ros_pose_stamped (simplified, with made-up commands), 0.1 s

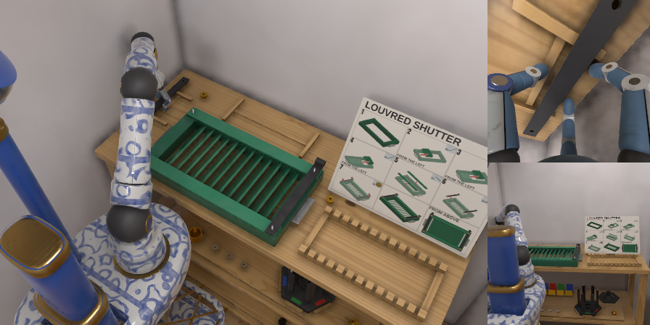R 524 321 21, 0 0 -100, 2 100 0, 61, tips 0 -38 147, 33 19 147, -33 19 146. Base. Camera -328 -629 1220, 51 36 -78, 54 -84 -3
pose: {position: {x: 0.5237, y: 0.3209, z: 0.0211}, orientation: {x: 0.011, y: 1.000, z: 0.001, w: 0.000}}
gripper: {position: 0.0606}
thumb: {thumb_x: 0.0000, thumb_y: -0.0381, thumb_z: 0.1465}
index: {index_x: 0.0330, index_y: 0.0195, index_z: 0.1466}
middle: {middle_x: -0.0334, middle_y: 0.0191, middle_z: 0.1463}
base: {forward: 0.0000, left: 0.0000, turn_left: 0.000}

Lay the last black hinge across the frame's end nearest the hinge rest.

gripper: {position: 0.0503}
thumb: {thumb_x: 0.0000, thumb_y: -0.0291, thumb_z: 0.1465}
index: {index_x: 0.0270, index_y: 0.0155, index_z: 0.1466}
middle: {middle_x: -0.0284, middle_y: 0.0161, middle_z: 0.1462}
